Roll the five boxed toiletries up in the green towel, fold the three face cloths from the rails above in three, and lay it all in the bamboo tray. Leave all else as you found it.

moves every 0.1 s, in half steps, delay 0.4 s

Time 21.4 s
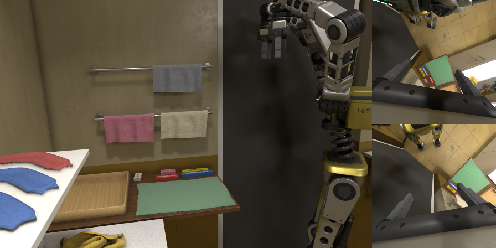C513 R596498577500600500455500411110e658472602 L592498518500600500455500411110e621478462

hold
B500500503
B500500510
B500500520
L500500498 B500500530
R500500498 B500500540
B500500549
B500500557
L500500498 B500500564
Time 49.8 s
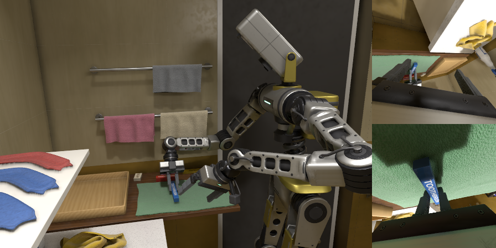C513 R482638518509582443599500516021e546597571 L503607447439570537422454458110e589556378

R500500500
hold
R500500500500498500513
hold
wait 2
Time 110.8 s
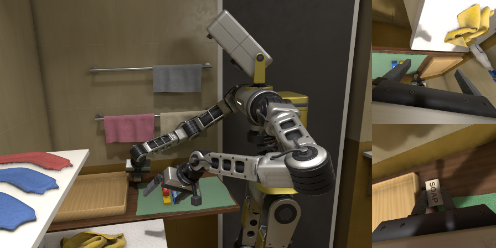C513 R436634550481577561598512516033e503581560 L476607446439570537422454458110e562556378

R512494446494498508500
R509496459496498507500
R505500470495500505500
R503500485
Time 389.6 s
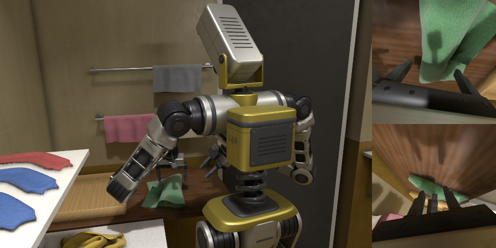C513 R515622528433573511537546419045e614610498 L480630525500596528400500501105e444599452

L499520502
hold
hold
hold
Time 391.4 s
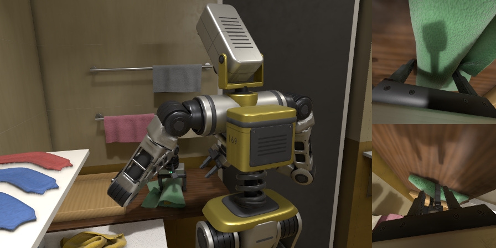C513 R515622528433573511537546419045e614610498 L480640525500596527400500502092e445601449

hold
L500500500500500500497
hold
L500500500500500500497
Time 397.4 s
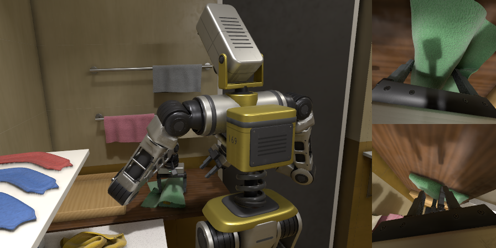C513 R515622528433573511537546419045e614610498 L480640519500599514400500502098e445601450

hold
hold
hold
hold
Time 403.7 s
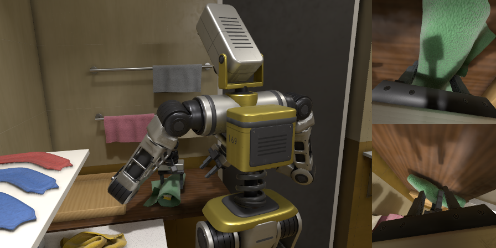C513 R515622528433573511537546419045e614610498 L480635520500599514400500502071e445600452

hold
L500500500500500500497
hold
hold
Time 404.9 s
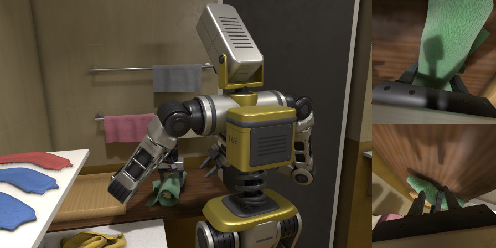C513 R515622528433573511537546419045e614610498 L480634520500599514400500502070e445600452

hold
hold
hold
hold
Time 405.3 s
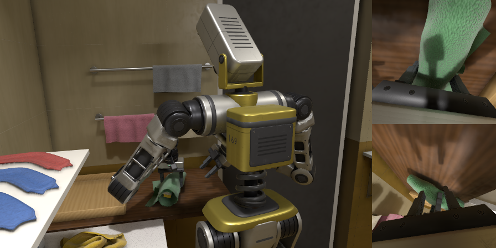C513 R515622528433573511537546419045e614610498 L480634519500599514400500502070e445600452

hold
hold
hold
hold
L500496500500502500500
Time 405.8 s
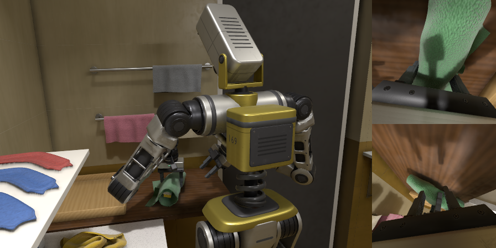C513 R515622528433573511537546419045e614610498 L480634520500599514400500502070e444600452

L500492500
L499488502503504499500
L499486502504504500500
L499484502504504500500
L498482504504506500500
L498482504504506500500
L499482502504504500500
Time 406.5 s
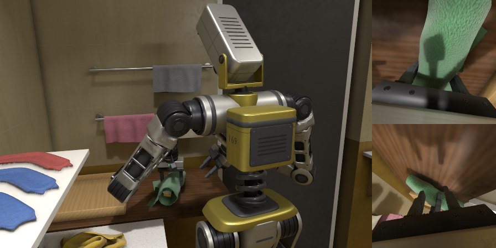C513 R515622529433573511537546419045e614610498 L480632520501599515400500504070e444599453

L499484502503504499500
L499486502503504499500
L499490502502504501500
L499492502502502501500
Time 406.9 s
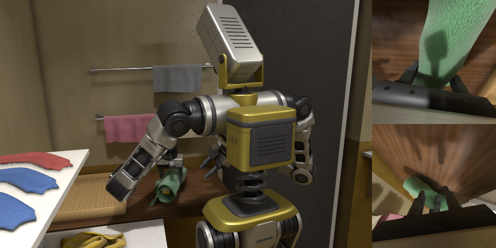C513 R515622528433573511537546419045e614610498 L480628520501598518400500508070e443598453

hold
L500498500
hold
hold
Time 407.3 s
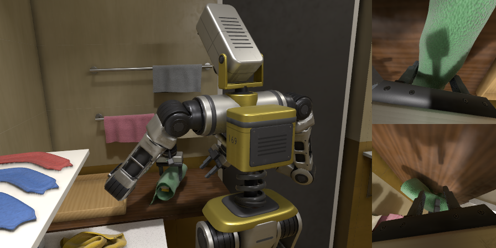C513 R515622528433573511537546419045e614610498 L479626521502598520401500511070e442598453

hold
hold
hold
L500500500500500500497
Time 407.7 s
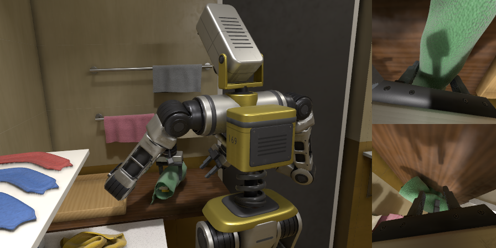C513 R515622528433573511537546419045e614610498 L479625521502598520401500511069e442597453

hold
L500502500500500500497
hold
L500500500500500500497
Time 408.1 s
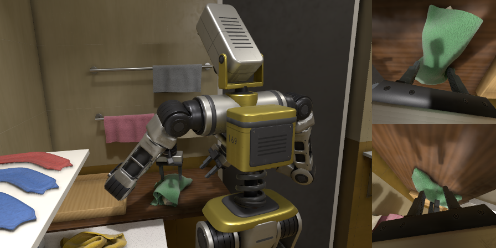C513 R515622528433573511537546419045e614610498 L480625521502598520401500511068e442597453

hold
L500500500500500500497
hold
L500500500500500500497
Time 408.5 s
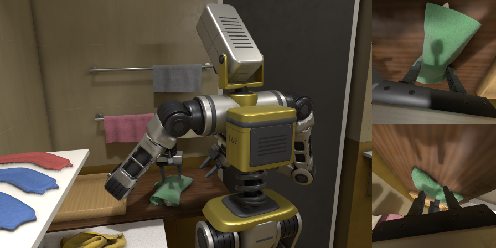C513 R515622528433573511537546419045e614610498 L480626521502598521401500511061e442598453

hold
L500500500500500500497
hold
L500500500500500500497
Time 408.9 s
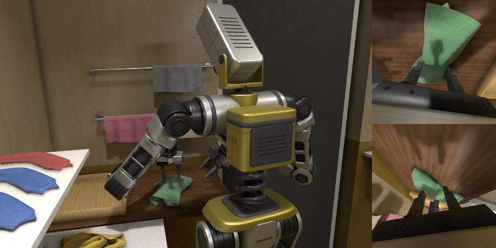C513 R515622528433573511537546419045e614610498 L480625521502598521401500511052e442598453

hold
L500500500500500500497
hold
L500500500500500500497
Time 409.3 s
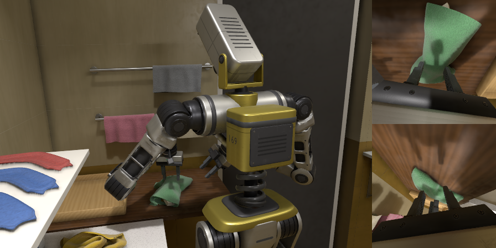C513 R515622528433573511537546419045e614610498 L480625521502598521401500511046e442598453

hold
L500500500500500500497
hold
L500500500500500500497
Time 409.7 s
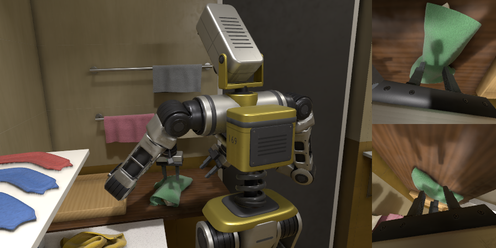C513 R515622528433573511537546419045e614610498 L480625521502598521401500511040e442598453

hold
L500500500500500500497
hold
L500500500500500500497
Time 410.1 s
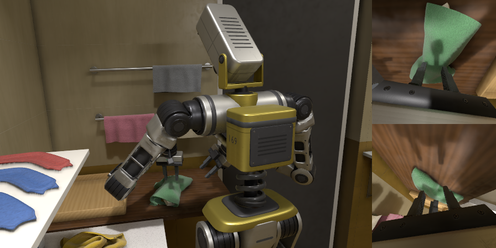C513 R515622528433573511537546419045e614610498 L480625521502598521401500511037e442598453

hold
L500500500500500500497
hold
L500500500500500500497
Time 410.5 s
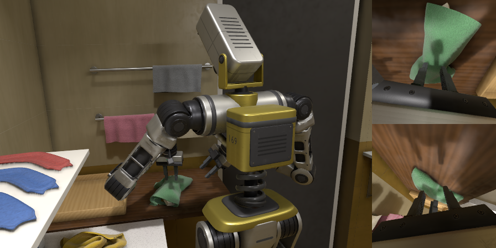C513 R515622528433573511537546419045e614610498 L480625521502598521401500511028e442598453

hold
L500500500500500500497
hold
L500500500500500500497
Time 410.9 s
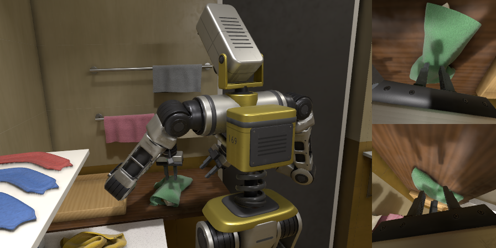C513 R515622528433573511537546419045e614610498 L480625521502598521401500511022e442598453

hold
L500500500500500500497
hold
L500500500500500500497
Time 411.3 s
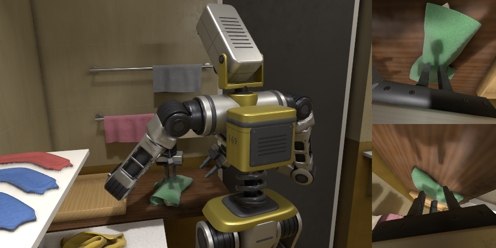C513 R515622528433573511537546419045e614610498 L480625521502598521401500511019e442598453

hold
L500500500500500500497
hold
L500498500500502500521
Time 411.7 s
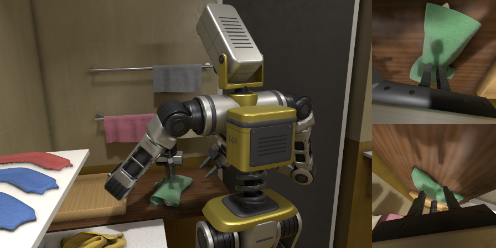C513 R515622528433573511537546419045e614610498 L480625521502598521401500511010e442598453

L496492503500504500500
L491484504500504500530
L488482505500506500500
L489480508500506500517e477480508
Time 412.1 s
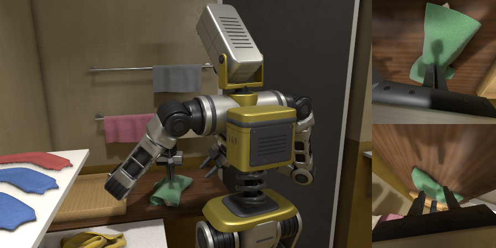C513 R515622528433573511537546419045e614610498 L480625521502598521401500511005e442597453

L489480508500506500500e476476510
L490482506500506500500e480478507
L494490503e487488502
hold
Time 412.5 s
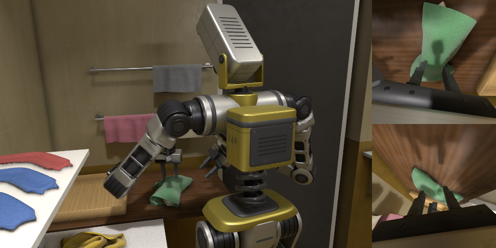C513 R515622528433573511537546419045e614610498 L478622522503598520401500515057e439595455

hold
hold
B496500502
B484500508
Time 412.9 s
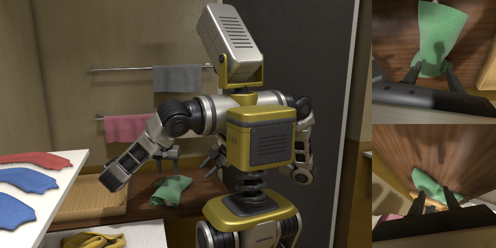C513 R515622528433573511537546419045e614610498 L476619523504598521402500518060e436592456

B468500515
B455499521
B448499525
L501498498 B450499524
B458499520
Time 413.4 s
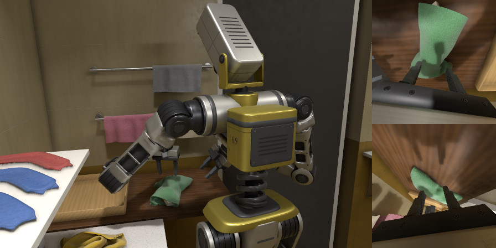C513 R515622526433573510537546419045e614610496 L476620520503598520401500517060e437592453

B473499513
B489500506
hold
hold
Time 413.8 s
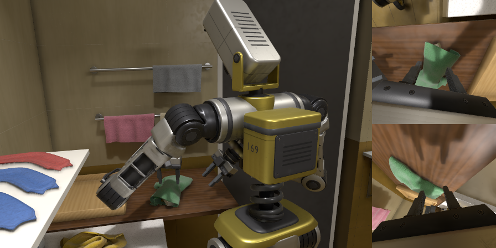C513 R518622504432573506543546422045e618610481 L479619496502598521401500510060e445592426

hold
hold
hold
R499500502
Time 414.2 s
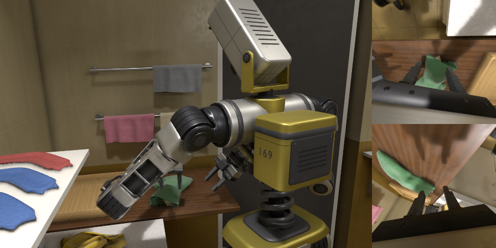C513 R519622497432573504545546423045e620610477 L480619488501598521400500508060e448592417

R498496511502496497500 L499500502
R494492523507492493504 L496500502
R490490537511488488500 L495500504498502499500
R486486546513484485507 L494500506497502501503
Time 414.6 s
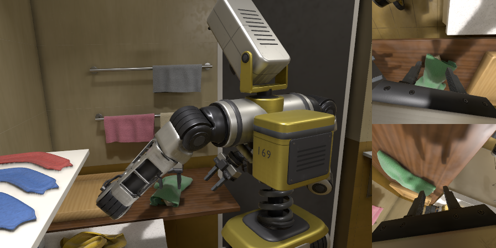C513 R519622497432573504545546423045e620610477 L480619488501598521400500508060e448592417

R481484550514482483500 L493500507
R479486553515480481500 L493500507500502500500
R476488554515480481500 L491500506498504499500
R474488553517480482505 L490500508
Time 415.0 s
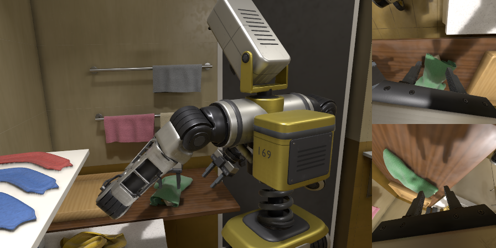C513 R517620505438578504554547431052e614608486 L479619488502598520400500509063e447592418

R474490553517480482500 L490500508497502501500
R472494551517480482503 L492500509
R472496549516480480500 L492500509499502502500
R469498546516480480503e445466531 L490500508500504500503
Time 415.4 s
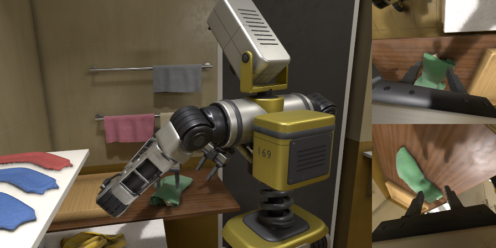C513 R513617514447585504568546443057e606604497 L478619490502598519401500510063e447591419

R466500547517480482500 L490500508498504499500
R465502544517480482500 L490500508497502501500
R461502544517480482500 L490500508497504501500
R458504541517480482504 L490500508497504501500
